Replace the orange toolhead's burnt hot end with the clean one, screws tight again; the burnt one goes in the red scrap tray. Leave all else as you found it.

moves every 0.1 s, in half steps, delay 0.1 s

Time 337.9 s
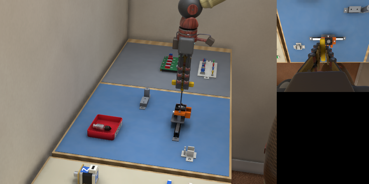C525 R547662616500600500504500600014e643550626

R504496501500380500500
R503496500500382500500
R502496501500382500500
R503498503500380500500
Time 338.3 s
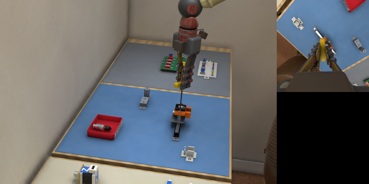C525 R547662616500600499425501566014e643550626

R503496503500380500500
R503496500502380501500
R503496500500380503500
R504498501500380500500
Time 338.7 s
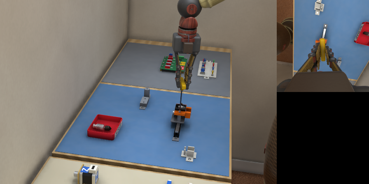C525 R547662616501600499401500483014e643550626

R503496503500382500500
R502496501500382500500
R502496501500380500500
R503496500500388500500
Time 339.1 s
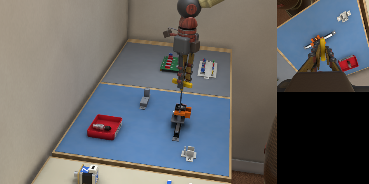C525 R547662616501600499451500413014e642551626

R503496500499430502500
R504496501499474502500
hold
hold
